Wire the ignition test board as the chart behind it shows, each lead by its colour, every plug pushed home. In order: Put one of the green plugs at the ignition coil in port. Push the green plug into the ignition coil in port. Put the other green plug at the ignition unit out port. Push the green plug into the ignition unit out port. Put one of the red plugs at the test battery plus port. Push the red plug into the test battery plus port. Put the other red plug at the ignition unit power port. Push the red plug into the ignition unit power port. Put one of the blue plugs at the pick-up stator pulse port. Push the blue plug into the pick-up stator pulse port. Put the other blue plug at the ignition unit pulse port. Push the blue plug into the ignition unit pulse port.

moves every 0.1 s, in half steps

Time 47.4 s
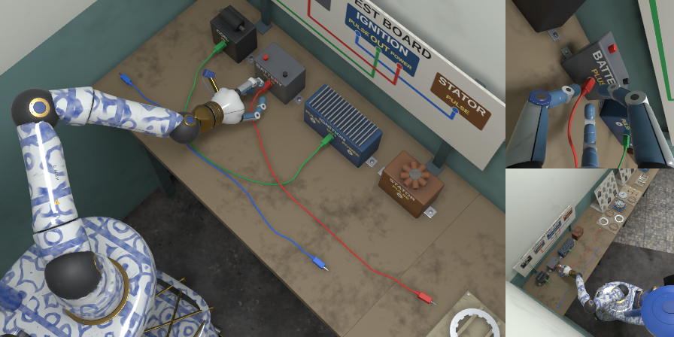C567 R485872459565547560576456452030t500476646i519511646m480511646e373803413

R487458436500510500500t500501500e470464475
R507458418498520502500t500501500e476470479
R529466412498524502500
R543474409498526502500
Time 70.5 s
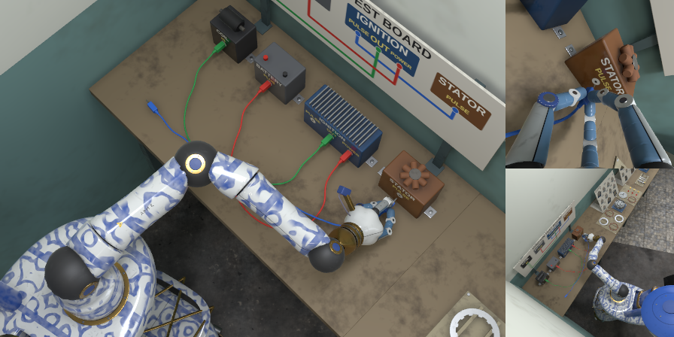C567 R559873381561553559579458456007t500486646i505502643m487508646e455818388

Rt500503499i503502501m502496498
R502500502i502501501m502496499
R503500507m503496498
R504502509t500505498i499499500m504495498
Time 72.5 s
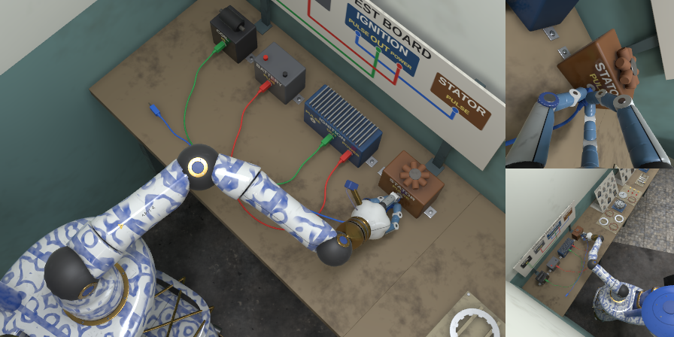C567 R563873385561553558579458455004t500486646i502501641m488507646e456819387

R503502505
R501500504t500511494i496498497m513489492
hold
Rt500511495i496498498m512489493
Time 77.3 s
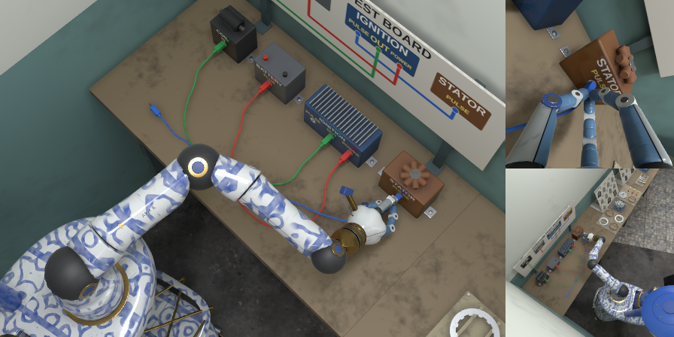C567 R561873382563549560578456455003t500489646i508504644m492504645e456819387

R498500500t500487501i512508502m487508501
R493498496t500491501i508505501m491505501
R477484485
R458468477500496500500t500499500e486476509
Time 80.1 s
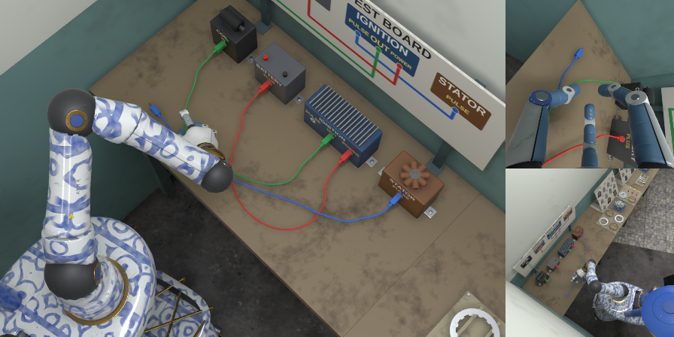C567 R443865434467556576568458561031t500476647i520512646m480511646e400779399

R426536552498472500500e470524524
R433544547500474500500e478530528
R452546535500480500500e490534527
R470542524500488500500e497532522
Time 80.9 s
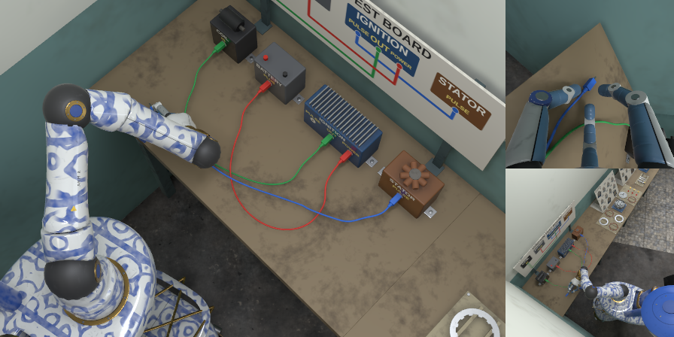C567 R424878447450557565551459576031t500476647i520512646m480511646e395788407

hold
hold
R491504514
R482508529
R477512532
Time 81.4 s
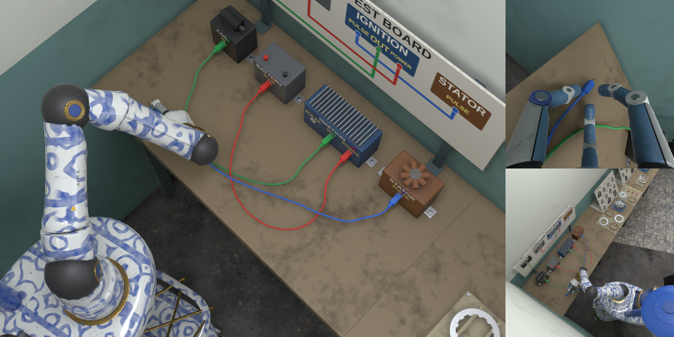C567 R422879450450557565551459576031t500476647i520512646m480511646e394789407

R480516528t500503500i498499500m502499500
R485518521t500505500i496498500m504498500
R491518514t500505500
R497512505t500505500i496497500m504498500
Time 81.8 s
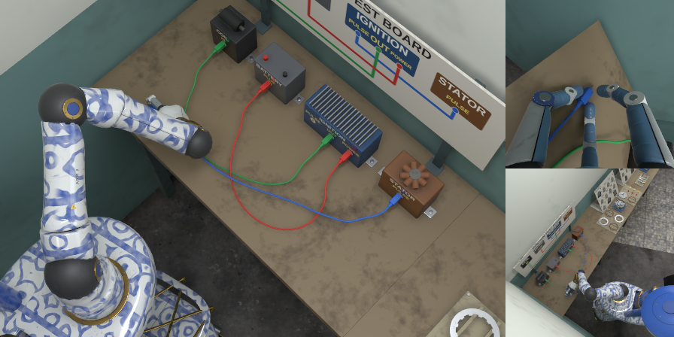C567 R419883455450557565551459576024t500480647i517510647m483510647e392791409

Rt500505500i496497500m504498500
R500502500t500501500i499499500m501500500
R500502500t500506497i492496496m508495496e493506505
R500506500t500512494i486492492m515491492
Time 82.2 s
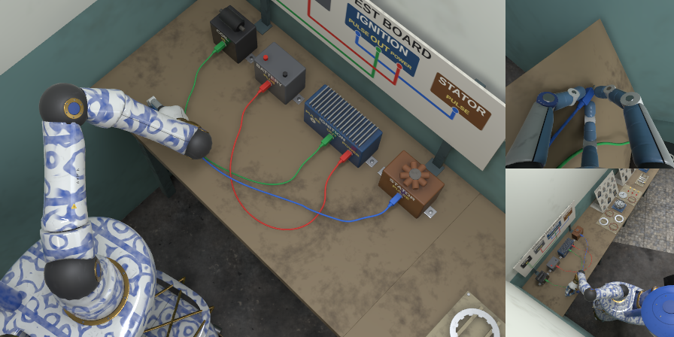C567 R419884455450557565551459576016t500484646i514508646m486509646e391792409

Rt500514493i483490490m517489490
R500494500t500514493i487492492m516489490
R500484500t500512494i492495495m514487490
R500474498t500507497i499500500m508491495
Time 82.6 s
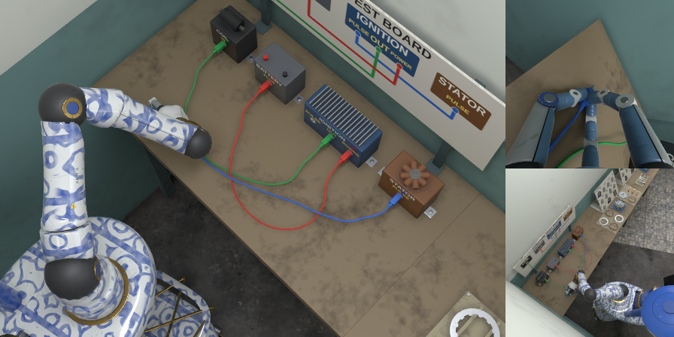C567 R419884455450557565551459576005t500487645i504502641m489509645e391791409

R500468500t500506498i501501501m506491496
R500470500
R500478500t500506497i502502501m505491496
Rt500505498i502502502m504491497
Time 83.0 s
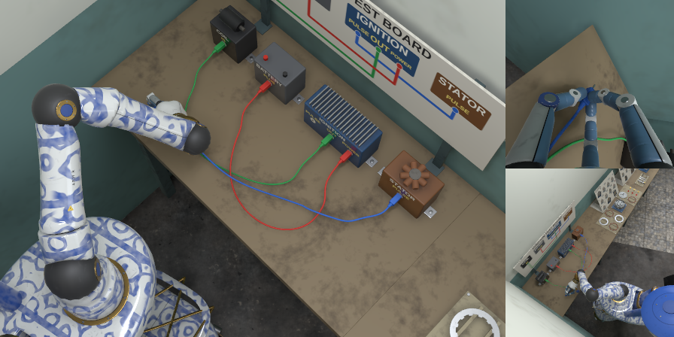C567 R419877455450557565551459576006t500486646i505503642m489509646e390787406

R500496500t500504498m503492497
Ri502501501
Rt500504498m503493497
R504496499500502500500t500504498i502500500m502494498
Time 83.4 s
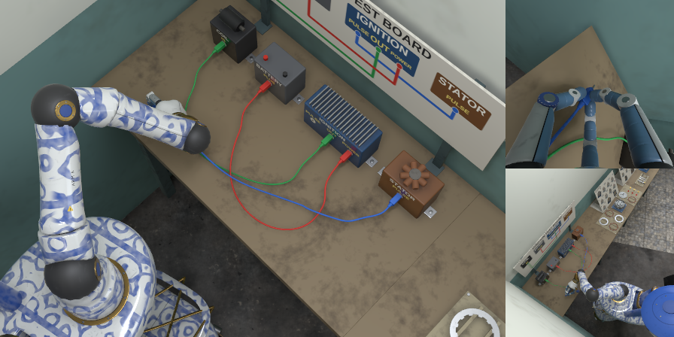C567 R419877455450557565551459576009t500485646i507505643m488508646e390786406

R520478492500512500500
R539460481500524500500t500505497i500499500m503494497e495468476
R555454473500532500500t500506497i498499499m505493496e498464471
R565456471500536500500t500507497i497499499m506493496e502464470
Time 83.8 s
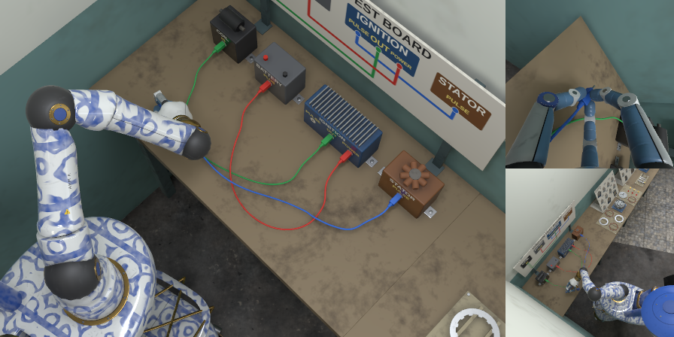C567 R427870452461557572562459567009t500486646i508504643m487508646e390781401

R572464470502538500500t500508497i495498498m509491495e508470473
R574472468502538500500t500509496i495497497m509491494e511478478
R576480467502538500500m509490494e512484484
R581484466500540500500t500508496i499499499m507491495e513490488
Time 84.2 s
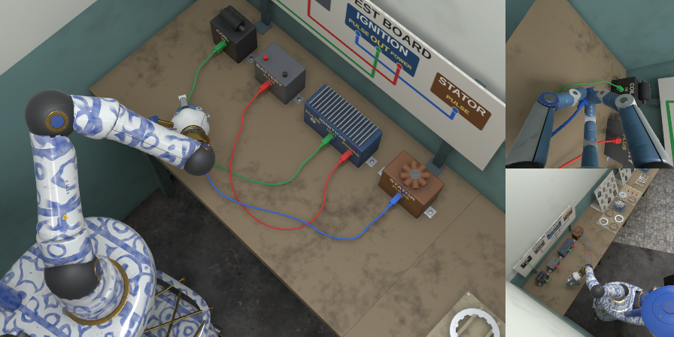C567 R443863445482556581578459546006t500486646i503502641m488508646e392776397

R580490468500540498500t500507497i502501501m506492496e511496494
R580494468502538498500t500506497m505492496
R580498468502538498500i503502502
R582502468502540500500i502501501
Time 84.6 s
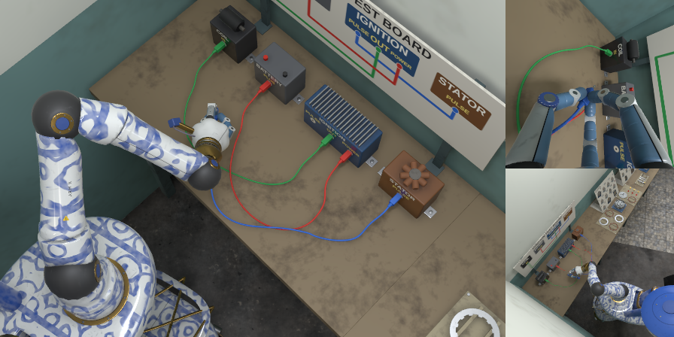C567 R459862439503555583587458525007t500486646i505503642m488508646e396775396

R582504470500540500500m505492497e512512511
R581506472500540498500
R581510474500540498500
R581514476500540498500
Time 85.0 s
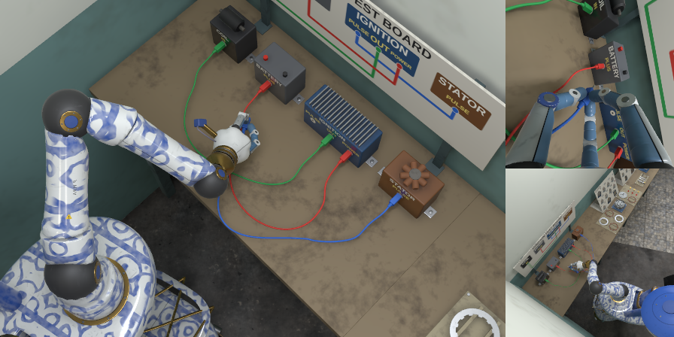C567 R478863433526554580591458499008t500486646i506503642m487508646e400778398

R582518478500540498500
R583520485500540498500
R581524492500540498500
R575528503501538496500
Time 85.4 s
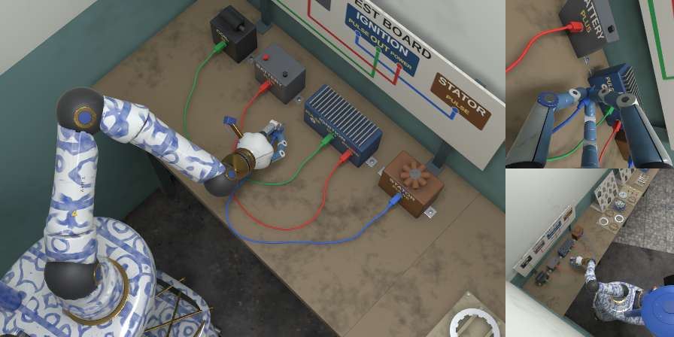C567 R499867428550554568585458470008t500486646i506503642m487508646e404784403

R564530517501530496500
R550526527500520498500
R528516520
R510504510500504500500
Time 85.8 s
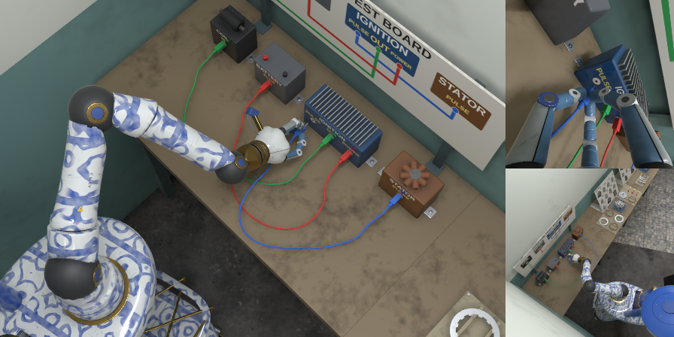C567 R509872432561553559579457457008t500486646i506503642m487508646e407792407

hold
hold
hold
hold
R503502507
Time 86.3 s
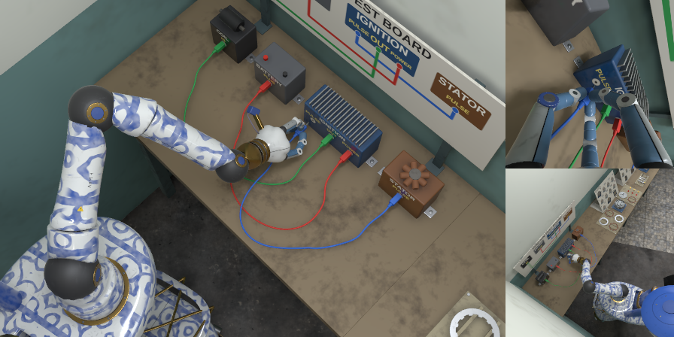C567 R510872433561553559579457456008t500486646i506503642m487508646e406792407

R506502511
R509502508
R507504504
R507504504
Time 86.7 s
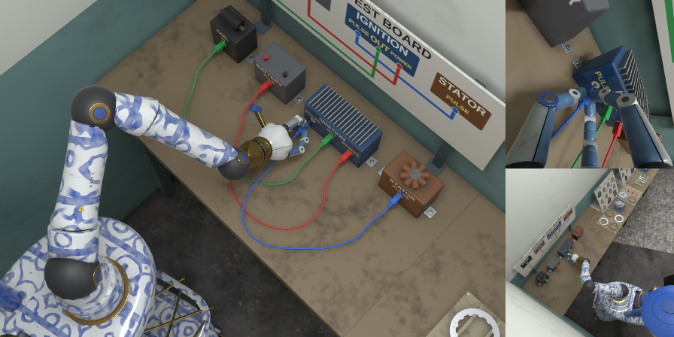C567 R511873434561553559579457456008t500486646i506503642m487508646e407793408

R509504504
R508502502
R505498503i498499499m508492494
R503498505t500511494i492496495m515488490
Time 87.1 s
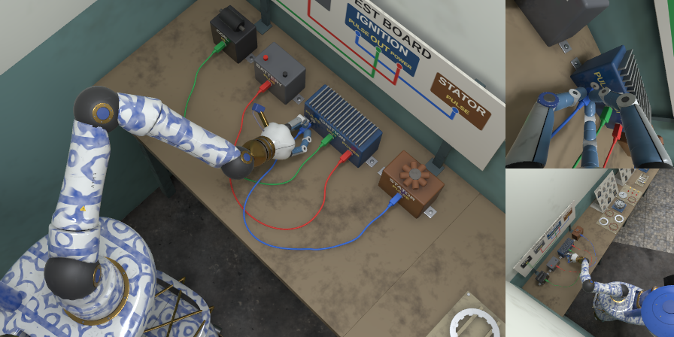C567 R513874435561553559579457456008t500486646i506503642m487508646e408794408

R503498505t500514493i489494493m518487488
R505498505t500515492i490494493m517486488
R507498508t500515492m518486487
R506498509i492495495m517486488
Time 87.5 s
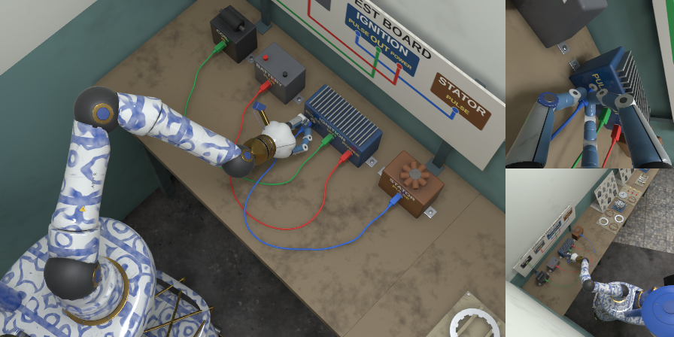C567 R513873436561553559579457456004t500486646i503501640m488507645e408794408

R506498511
R505500507
R507504506
R507506506i494496495
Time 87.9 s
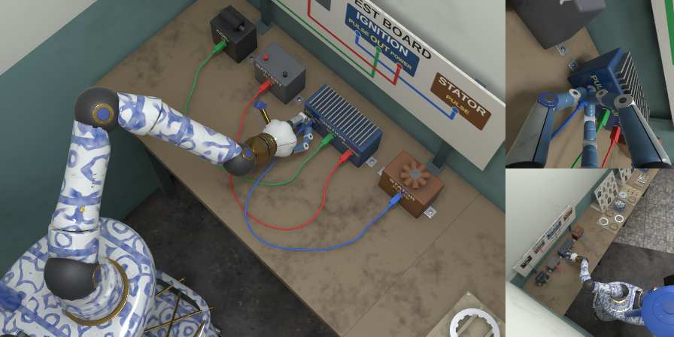C567 R514873436561553559579457456004t500486646i502501640m488507645e409794408

R505506505
hold
R501500504
hold
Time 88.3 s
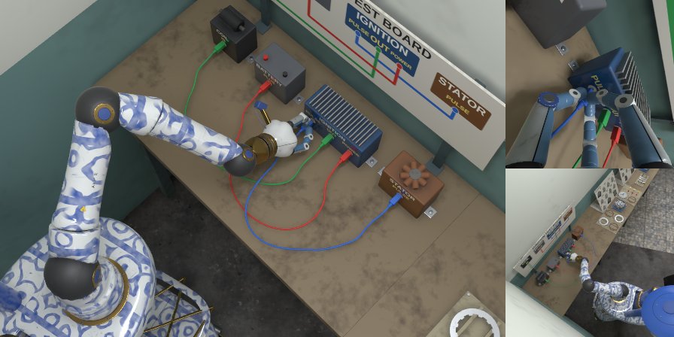C567 R514873436561553559579457456004t500486646i502501640m488507645e409794408

hold
R502502502
Rt500516492i493496496m518486488
Rt500512494i495497497m513489491
